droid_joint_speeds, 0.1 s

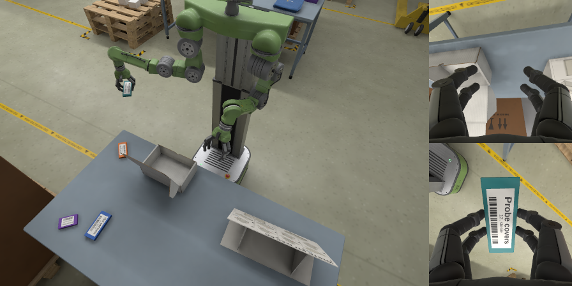R joints 74 -6 84 25 47 -131 26, 206 -640 927, 0 0 -100, 60 -80 0, 49, tips 18 -32 146, 18 34 146, -18 33 146, -18 -32 146. L joints -10 -54 76 101 38 -115 -52, 431 132 982, 47 -8 -88, 18 98 0, 80, tips 19 48 147, 18 -48 147, -18 -48 147, -18 48 147. Torso joints 722. Base. Camera 1026 411 1959, -54 -25 -80, -46 89 2

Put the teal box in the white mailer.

[-0.43, -0.04, -0.03, 0.10, 0.05, -0.09, -0.60, 0.73, 0.000, 0.000, 0.000, 0.000, 0.000, 0.000, 0.000, 0.000, 0.000, 0.000, 0.000, 0.000, 0.02, 0.02, 0.00, -0.02, 0.01, 0.00, -0.02, 0.37, 0.000, 0.000, 0.000, 0.000, 0.000, 0.000, 0.000, 0.000, 0.000, 0.000, 0.000, 0.000, 0.000, 0.000, 0.000, 0.00]
